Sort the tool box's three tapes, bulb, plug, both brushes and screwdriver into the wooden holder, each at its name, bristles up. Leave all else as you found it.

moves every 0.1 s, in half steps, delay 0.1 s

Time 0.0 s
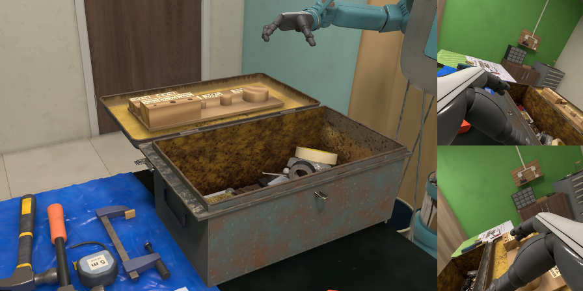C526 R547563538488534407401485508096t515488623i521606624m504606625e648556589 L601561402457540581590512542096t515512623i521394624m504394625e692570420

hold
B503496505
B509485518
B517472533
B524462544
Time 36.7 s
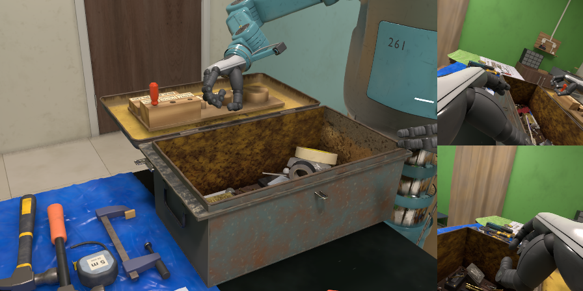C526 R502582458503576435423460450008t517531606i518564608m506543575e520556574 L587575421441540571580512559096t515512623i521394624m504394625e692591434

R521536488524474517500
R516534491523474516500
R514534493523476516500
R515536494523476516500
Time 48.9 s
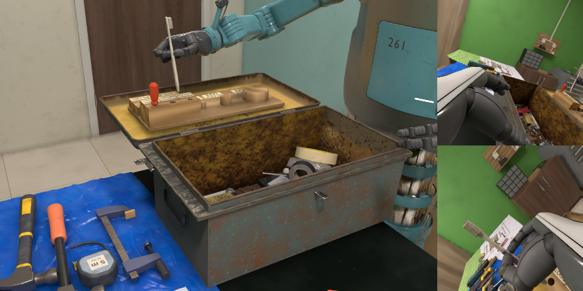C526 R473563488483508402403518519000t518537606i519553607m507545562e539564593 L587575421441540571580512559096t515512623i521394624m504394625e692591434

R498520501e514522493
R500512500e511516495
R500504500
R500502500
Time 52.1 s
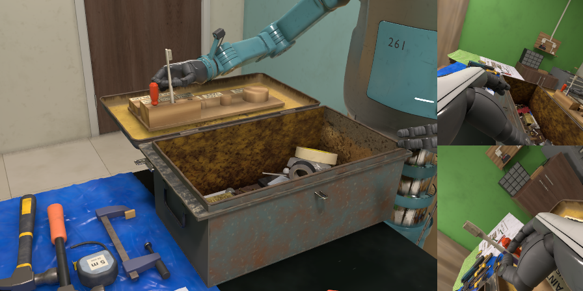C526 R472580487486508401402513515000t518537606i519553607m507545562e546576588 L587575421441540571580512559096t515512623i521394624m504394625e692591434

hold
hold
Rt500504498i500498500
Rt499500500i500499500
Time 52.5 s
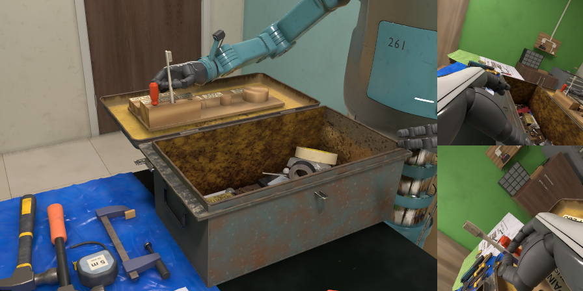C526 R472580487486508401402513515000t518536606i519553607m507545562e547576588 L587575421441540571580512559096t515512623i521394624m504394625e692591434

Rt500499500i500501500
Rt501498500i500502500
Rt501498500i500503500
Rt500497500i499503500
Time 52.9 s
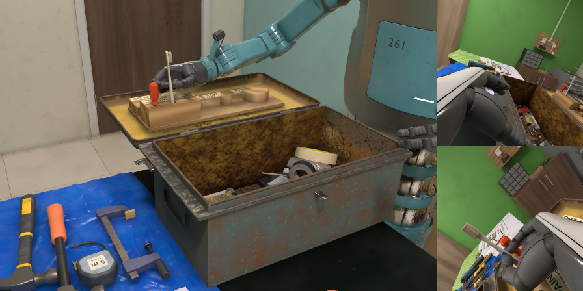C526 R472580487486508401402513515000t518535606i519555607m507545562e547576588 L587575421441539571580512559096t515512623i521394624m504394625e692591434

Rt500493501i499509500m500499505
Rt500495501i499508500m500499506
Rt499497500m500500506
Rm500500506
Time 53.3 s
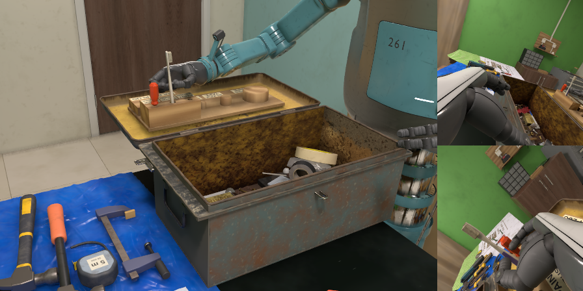C526 R472580487486508401402513515010t518529607i518563607m507544567e546576588 L587575421441539571580512559096t515512623i521394624m504394625e692591434

Rm500500505
Rm500499504
hold
hold
R509492520t500502499i500499499
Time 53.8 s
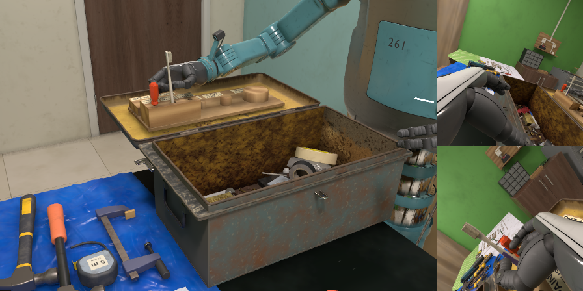C526 R472580487486508401402513515010t517529607i518564608m507543573e546576588 L587575421441539571580512559096t515512623i521394624m504394625e692591434

R523484537503500501500t500504499i500497499m500500499
R545482530512498504500t500501499i500499500m500500501e512466550
R562484509522496504500t500503499i500497499m500500499
R567494481528490505500t500499501i500501501m499500501
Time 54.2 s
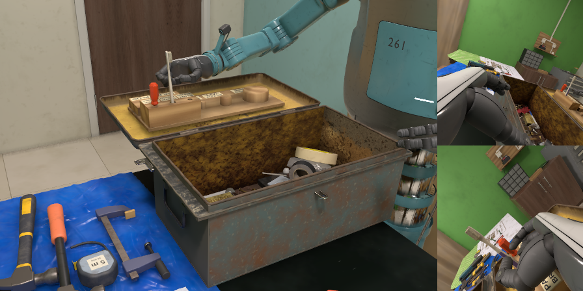C526 R477578493486512402402511515007t517531606i518563607m507543573e549572595 L587575421441539571580512559096t515512623i521394624m504394625e692591434

R565502460528482505500
R561510451528476505500m500500501
R555512450527472504500
R552514448527470504500
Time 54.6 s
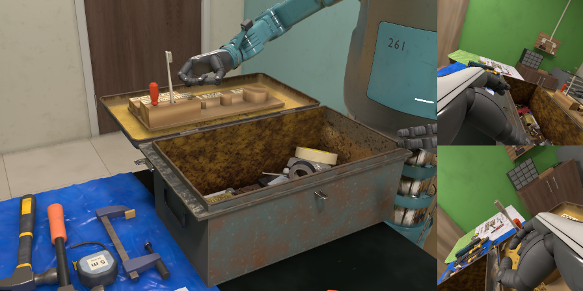C526 R491579486496532405400505506008t517531607i518564608m506543574e543564597 L587575421441540571580512559096t515512623i521394624m504394625e692591433

R552514448527470504500
R552514448526470502500
R552514448526470502500e457488454
R552516445526470502500
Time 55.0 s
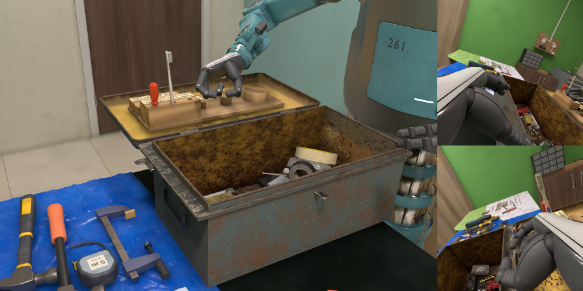C526 R503583475515550414401504485008t517531607i518564608m506543574e533559591 L587575421441540571580512559096t515512623i521394624m504394625e691591433

R552516445526470502500
R552516445526470502500
R549516447527472504500
R544522455528472505500
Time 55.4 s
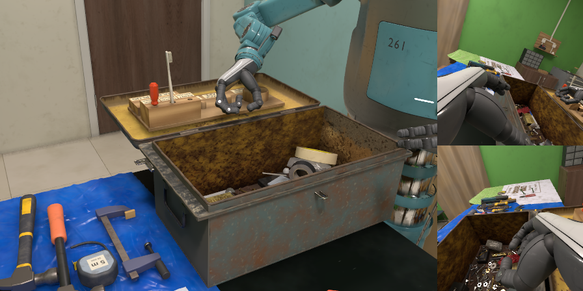C526 R515587463531565431407507465008t517531607i518564608m506543574e525561578 L587575421441540571580512559096t515512623i521394624m504394625e692591433

R539528461528474505500
R533534467527476508500
R528538474528476510500
R524544479530478511500
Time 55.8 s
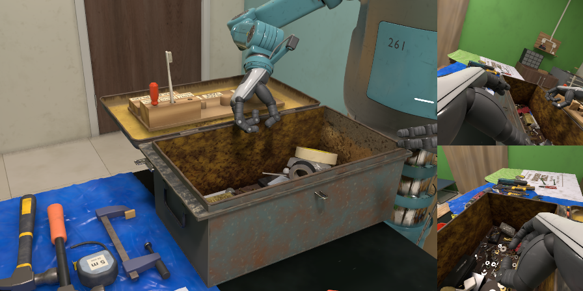C526 R524593455539579452415512450008t517531607i518564608m506543574e521564564 L587575421441540571580512559096t515512623i521394624m504394625e692591433

R520546484530478511500
R520548486530478511500e495498443
R520548486529480514500e497498442
R521548485529480514500e501500438
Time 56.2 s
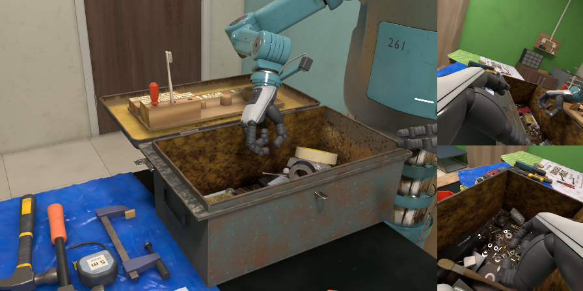C526 R529604452539590478423518439008t517531607i518564608m506543574e520564551 L587575421441540571580512559096t515512623i521394624m504394625e692591433

R521548485530480511500
R519546485527480511500
R518544488525482512500
R515538490522484511500
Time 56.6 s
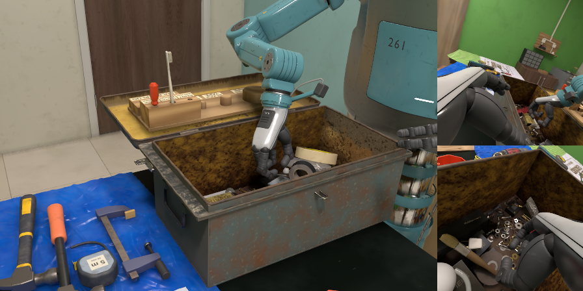C526 R532613451533594500430525433008t517531607i518564608m506543574e520564538 L587575421441540571580512559096t515512623i521394624m504394625e692591434

R513534491520486508500
R513530491517488508500
R512526492515490507500
R508520494512492507500
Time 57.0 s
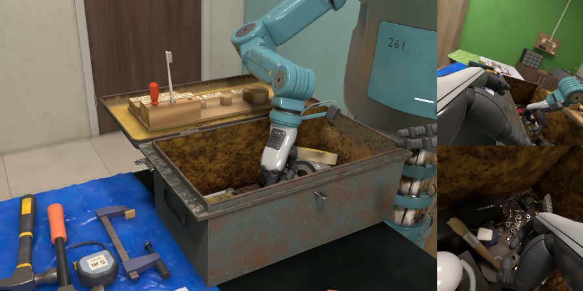C526 R536622449524595521436532430008t517531607i518564608m506543574e523565528 L587575421441540571580512559096t515512623i521394624m504394625e692591434

R505514497508494504500
R503508498504496502500
hold
hold
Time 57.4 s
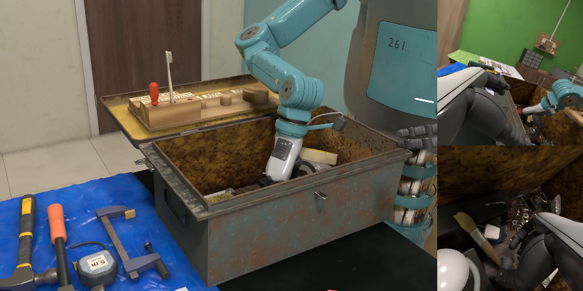C526 R537625448520594529439535429008t517531607i518564608m506543574e525566524 L587575421441540571580512559096t515512623i521394624m504394625e692591434

hold
R502510503
R503520508
R504522509
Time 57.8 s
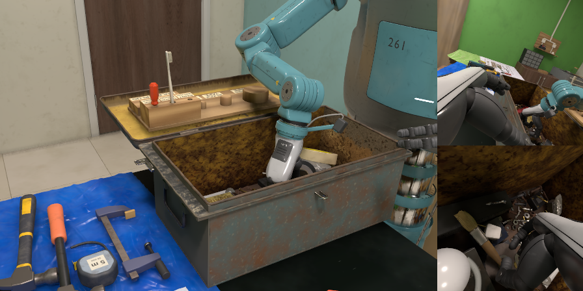C526 R537627449520594529439535429008t517531607i518564608m506543574e525566524 L587575421441539571580512559096t515512623i521394624m504394625e692591434

R504520509
R505520507
R503518505
R502514503
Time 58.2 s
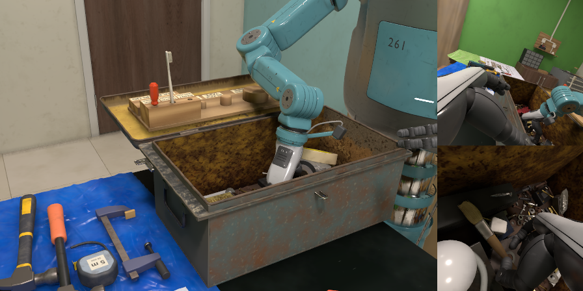C526 R538631450520594529439535429008t517531607i518564608m506543574e526568525 L587575421441540571580512559096t515512623i521394624m504394625e692591434

R502512503
R502510503
R502508503
R501504502
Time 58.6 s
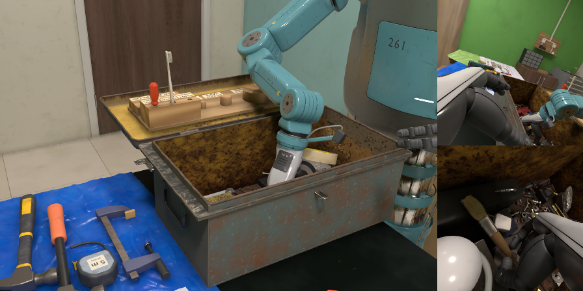C526 R538633451520594528439535429008t517531607i518564608m506543574e527569526 L587575421441540571580512559096t515512623i521394624m504394625e692591434

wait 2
Rt500505500i500495500
hold
Ri500495500
Ri501495500
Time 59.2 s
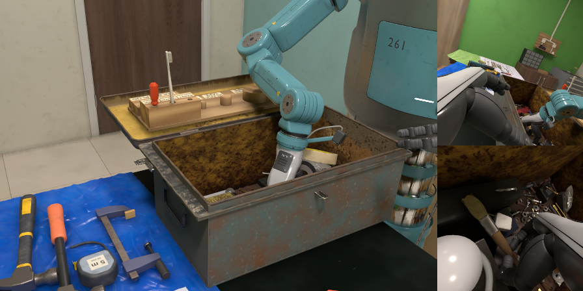C526 R538634451520594529439535429002t517534607i518560608m506543574e527569526 L587575421441540571580512559096t515512623i521394624m504394625e692591434

Ri501495500
Ri500497500
Rt501500498i500499498
Rt501503497i500497497m500500497
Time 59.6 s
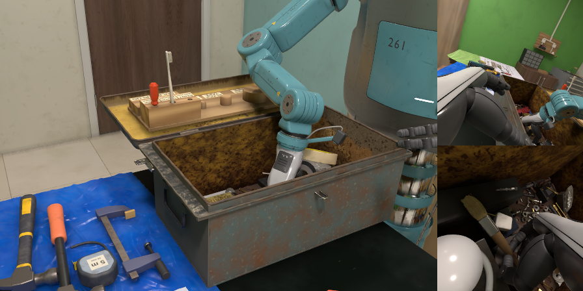C526 R539634451520594529439535429000t517535607i519556608m506543574e527569526 L587575421441539571580512559096t515512623i521394624m504394625e692591434

Rt501505497i501496497
Rt501504498m500500497
Rt500503500i500497500m500500497
Rt500501500i500499500m500500497
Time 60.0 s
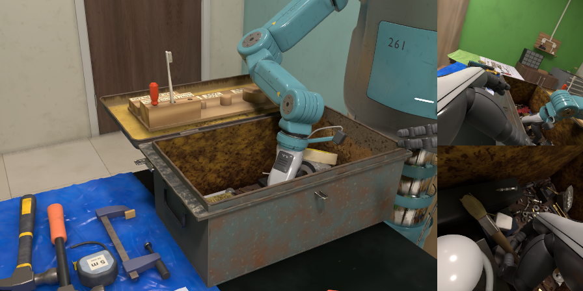C526 R539634451520594528439535429000t518536605i519554606m507543571e527569526 L587575421441539571580512559096t515512623i521394624m504394625e692591434

Ri500499500m500500497
Rt500502499i500498499m500500497
Rm500501498
hold
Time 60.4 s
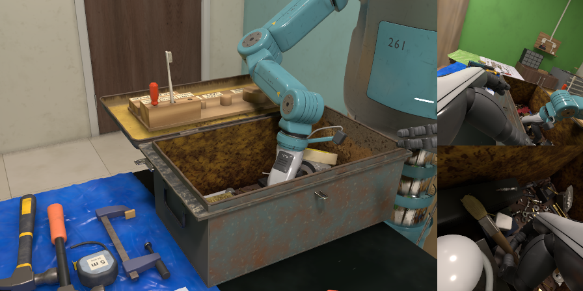C526 R539634451520594528439535429000t518536606i519555607m507543567e527569526 L587575421441540571580512559096t515512623i521394624m504394625e692591434

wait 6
Rt501504498i501496498m500500499
Rt501505498i501495498m500500498
hold
Rm500501498
Rt501505498
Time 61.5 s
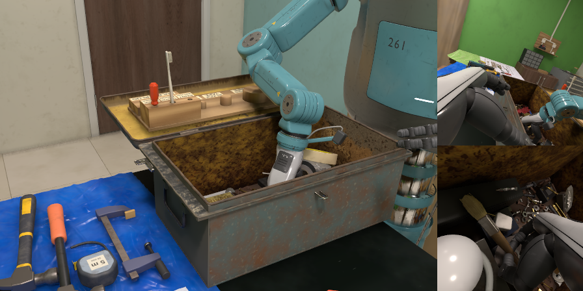C526 R539634451520594528439535429000t518536606i519554607m507544564e527569526 L587575421441540571580512559096t515512623i521394624m504394625e692591434

R500498500
Ri501495498m500500499
R500498500
R500494500
R500490500
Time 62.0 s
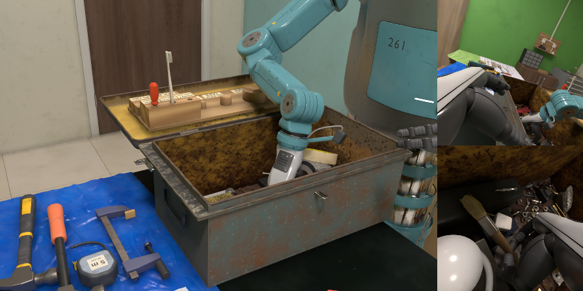C526 R539634451520594528439535429000t518536606i519554608m507545563e527569526 L587575421441539571580512559096t515512623i521394624m504394625e692591434

R500486500
R500482500
R500476500e491486497
R500472500
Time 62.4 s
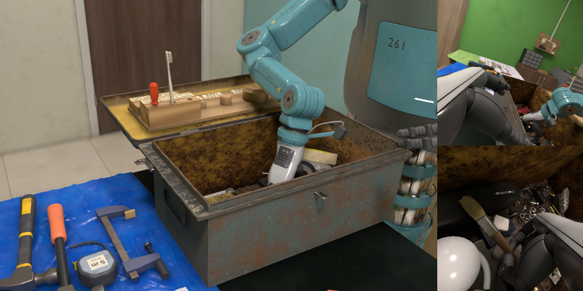C526 R539631451520594528439534429000t518536606i519554608m507545563e526568526 L587575421441539571580512559096t515512623i521394624m504394625e692591434

R498472501
R500476500
R500484500
hold
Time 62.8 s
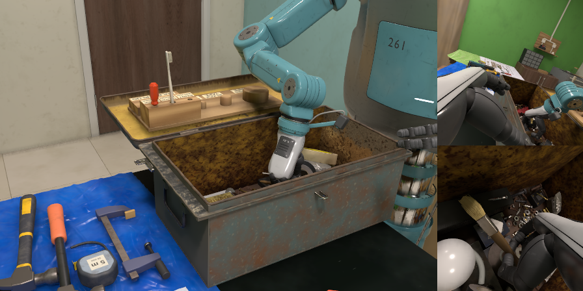C526 R538625451520594528439534429000t518536606i519554608m507545563e524566526 L587575421441539571580512559096t515512623i521394624m504394625e692591434

hold
hold
hold
hold
R497482499497504499500
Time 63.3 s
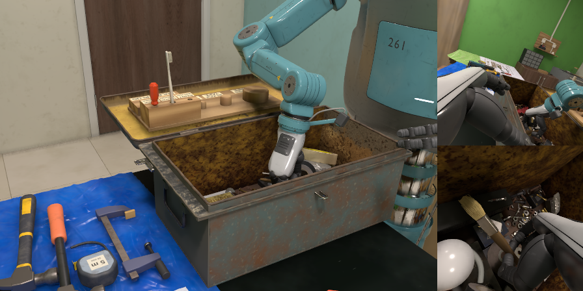C526 R538624451520594528439535429000t518536606i519554608m507545563e524565526 L587575421441539571580512559096t515512623i521394624m504394625e692591434

R491466501494506499500
R485456503489510498500
R479452505482512495500
R473446504478516493500
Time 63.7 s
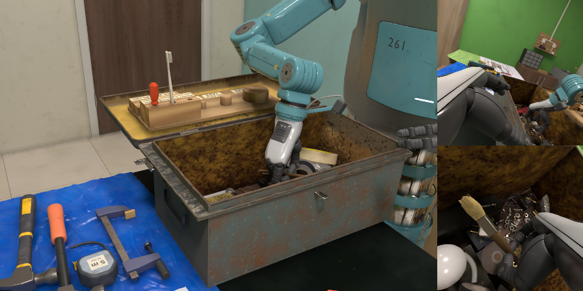C526 R536617451522595521435531430000t518536606i519554608m507545563e522564528 L587575421441539571580512559096t515512623i521394624m504394625e692591434

R471440503477518494500
R468434503474520494500e480482545
R466430504471522493500e482480548
R465428505471522493500
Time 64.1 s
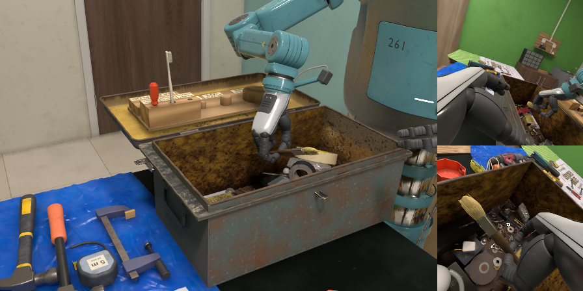C526 R530603451528596499427521435000t518536606i519554608m507545563e518561538 L587575421441539571580512559096t515512623i521394624m504394625e692591434

R465430505471522493500
R464432508471522493500
R465434509471522493500
R464442515469522494500
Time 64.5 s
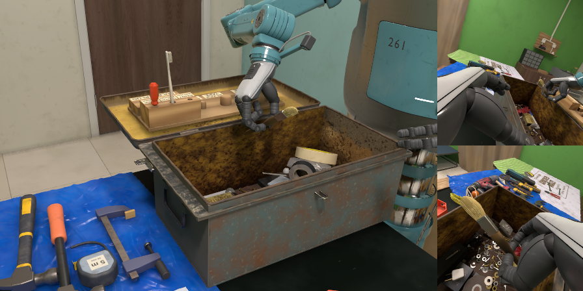C526 R522588452530592474418511445000t518536606i519554608m507545563e516558548 L587575421441539571580512559096t515512623i521394624m504394625e692591434

R461452522471522496500
R458462531471522496500
R456472538471522496500
R454480546471524496500e515490579
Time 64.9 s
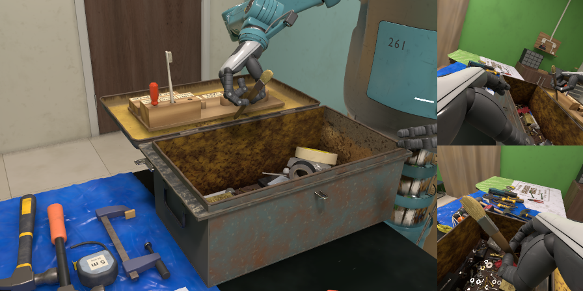C526 R514578456527582449410503457000t518536606i519553608m507545563e517557560 L587575421441539571580512559096t515512623i521394624m504394625e692591434

R453486552472524498500e519486581
R452490554472524498500e525486580
R452492554472524498500e528484576
R454492553472524498500
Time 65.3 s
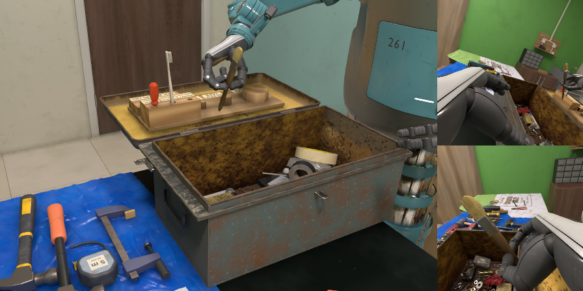C526 R503574467517569429403498474000t518536606i519553608m507545563e521555577 L587575421441539571580512559096t515512623i521394624m504394625e692591434

R457490551473524496500
R462486548475524495500
R466486545475524495500
R469488543476524497500
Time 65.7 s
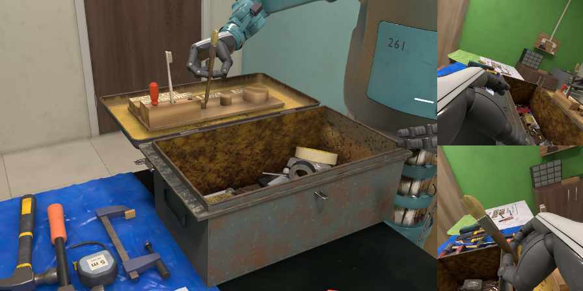C526 R494571477505553415400497492000t518536606i519553608m507545563e527551590 L587575421441539571580512559096t515512623i521394624m504394625e692591433

R473488538479522497500
R477486533481520496500
R480486531482518495500
R480488528485516496500
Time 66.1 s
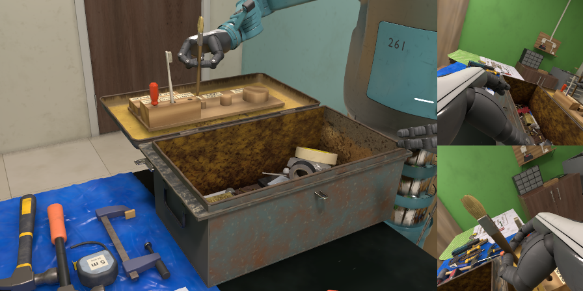C526 R488567485492539408400499508000t518536606i519553608m507545563e532549597 L587575421441539571580512559096t515512623i521394624m504394625e692591433

R482492527486516497500e520516511
R484496523487514499500e524530507
R485498520489512498500e523532506
R487504516492510498500e523534501
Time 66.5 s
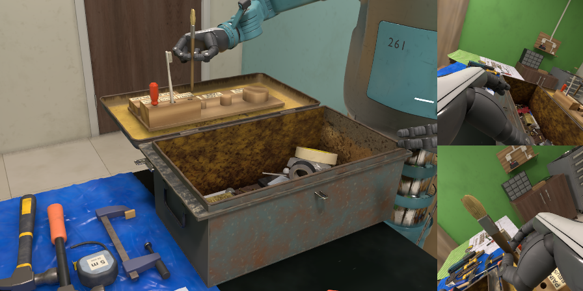C526 R484565490483530406402502518000t518536606i519553608m507545563e536551600 L587575421441539571580512559096t515512623i521394624m504394625e692591434

R492514513492508498500e523538499
R496518508e522536497
R499518503e518530495
R500510500500502500500e513522494
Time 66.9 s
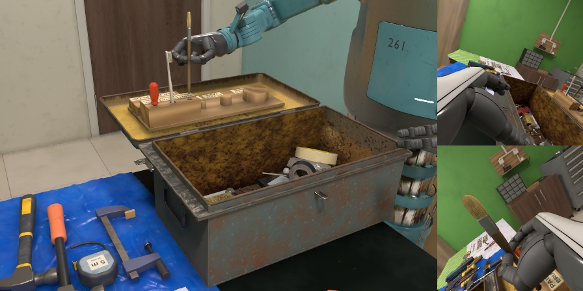C526 R482568493479526406403504523000t518536606i519553608m507545563e541559600 L587575421441539571580512559096t515512623i521394624m504394625e692591433

R500506500e508516494
Re503508498
hold
hold
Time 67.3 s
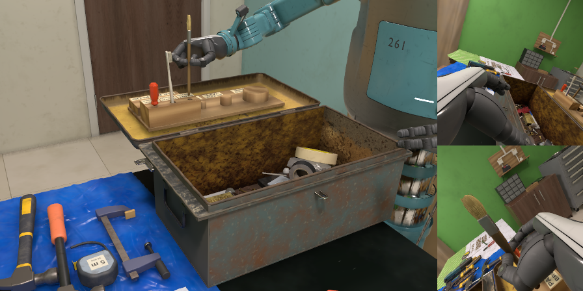C526 R482569493478526406403504524000t518536606i519553608m507545563e543562599 L587575421441539571580512559096t515512623i521394624m504394625e692591434

hold
R502502499502498499500
R502504499504498499500
R500504500506500498500
R501506502506500498500
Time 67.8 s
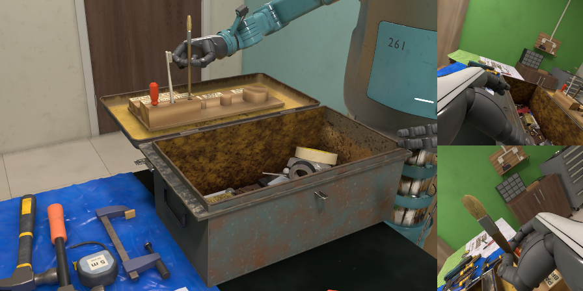C526 R482570493479527406403504523000t518536606i519553608m507545563e542561599 L587575421441540571580512559096t515512623i521394624m504394625e692591434

R501512502
R500516500
R500514500
R500510500
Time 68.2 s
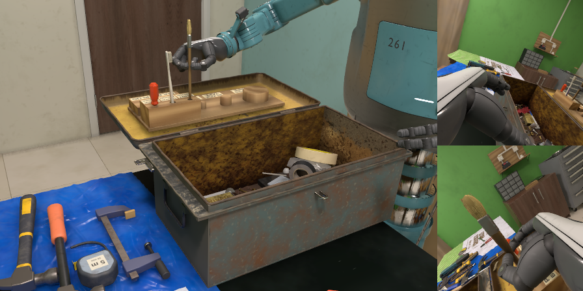C526 R483572493479530407403505523000t518536606i519553608m507545563e542561599 L587575421441540571580512559096t515512623i521394624m504394625e692591434

R500506500
hold
hold
hold
R500508500
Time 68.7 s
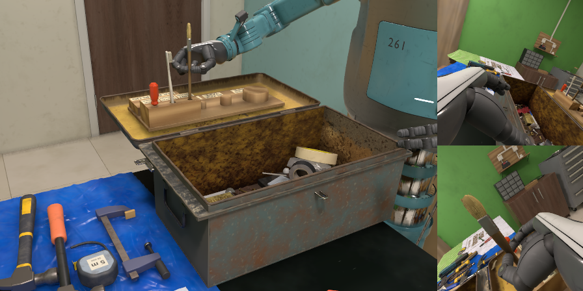C526 R482573493479530407403505523000t518536606i519553608m507545563e543562599 L587575421441540571580512559096t515512623i521394624m504394625e692591434

R502518499
R502524499
R500524500
R500522500
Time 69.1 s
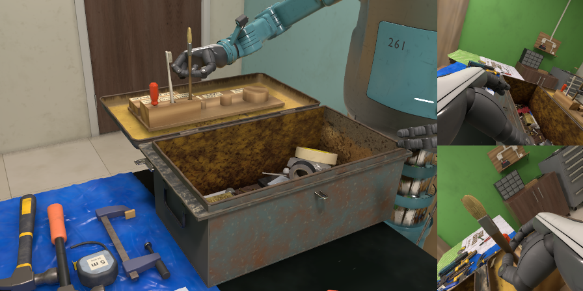C526 R483576493479530407403505523000t518536606i519553608m507545563e544565598 L587575421441540571580512559096t515512623i521394624m504394625e692591434

R500520500
R500518500
R500516500
R500512500
